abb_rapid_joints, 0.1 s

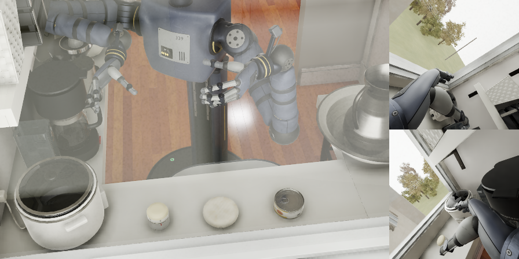R joints 113 33 -95 134 -146 80 -8, 499 18 278, 52 78 -35, 83 -56 0, 96, tips 15 -12 123, 21 106 124, 4 106 125, -13 107 122, -28 104 102. L joints 46 43 24 121 76 -81 96, 475 306 432, 41 -91 5, -91 -41 4, 96, tips 15 12 123, 21 -106 124, 4 -106 125, -13 -107 122, -28 -104 102. Torso joints 682. Camera 1390 782 1253, -62 -35 -70, -45 89 -5
T_ROB_R: MoveAbsJ [113.0,32.7,-95.1,133.9,-145.6,80.1,-7.7], vmax, fine, tool0;
T_ROB_R: g_MoveTo 96.0;
T_ROB_R: Set_thumb [15.0,-12.1,123.0];
T_ROB_R: Set_index [21.1,105.7,124.2];
T_ROB_R: Set_middle [4.0,106.3,125.3];
T_ROB_R: Set_ring [-12.5,106.7,121.6];
T_ROB_R: Set_little [-28.1,104.4,102.2];
T_ROB_L: MoveAbsJ [45.5,43.1,23.8,121.2,76.1,-80.6,95.9], vmax, fine, tool0;
T_ROB_L: g_MoveTo 96.0;
T_ROB_L: Set_thumb [15.0,12.0,123.1];
T_ROB_L: Set_index [21.1,-105.7,124.2];
T_ROB_L: Set_middle [4.0,-106.2,125.3];
T_ROB_L: Set_ring [-12.5,-106.9,121.5];
T_ROB_L: Set_little [-28.1,-104.4,102.2];
Set_torso [681.8];

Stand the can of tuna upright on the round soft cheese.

T_ROB_R: MoveAbsJ [113.2,32.7,-94.9,133.9,-145.4,80.1,-7.7], vmax, fine, tool0;
T_ROB_R: Set_thumb [14.9,-12.0,123.1];
T_ROB_L: MoveAbsJ [35.2,38.4,32.8,122.0,79.9,-81.2,85.7], vmax, fine, tool0;
Set_torso [680.6];
